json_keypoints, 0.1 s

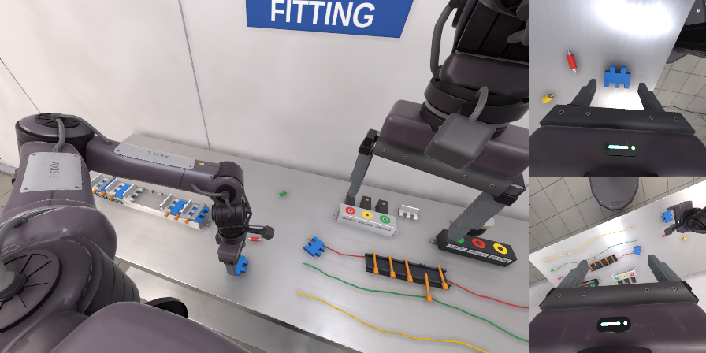R 374 10 444, 0 0 -100, 0 100 0, 110. L 336 291 57, 0 0 -100, -93 -37 0, 76. Base. Camera 123 50 670, 60 41 -69, 57 -82 0
{"right": {"points": [374.1, 10.1, 563.8, 374.0, -55.4, 444.0, 373.7, 74.6, 443.6]}, "left": {"points": [336.1, 290.6, 177.4, 290.9, 273.4, 57.5, 380.2, 308.9, 57.3]}, "base": [0.0, 0.0, 0.000]}

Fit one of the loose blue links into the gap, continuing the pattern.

{"right": {"points": [374.2, 9.8, 563.8, 374.1, -55.7, 444.0, 373.8, 74.3, 443.5]}, "left": {"points": [335.8, 292.0, 167.6, 291.1, 273.8, 47.7, 380.4, 309.3, 47.5]}, "base": [0.0, -0.1, 0.000]}
